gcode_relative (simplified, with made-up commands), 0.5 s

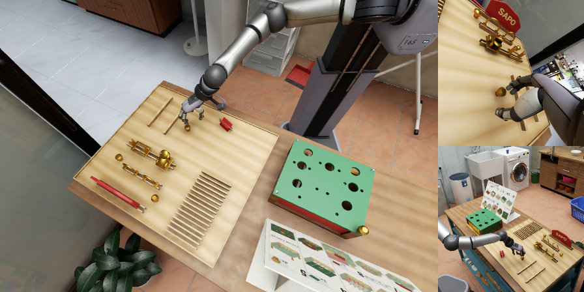R 214 -701 66, 1 0 -100, 25 -97 0, 40, tips 12 13 105, 20 66 106, 5 66 105, -8 34 55. Base. Camera 708 -593 748, -48 -2 -88, 1 100 -3

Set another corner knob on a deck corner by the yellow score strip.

G91 G1 X8.8 Y-23.8 Z8.2 A-0.1 B0.5 C0.0 S40.8
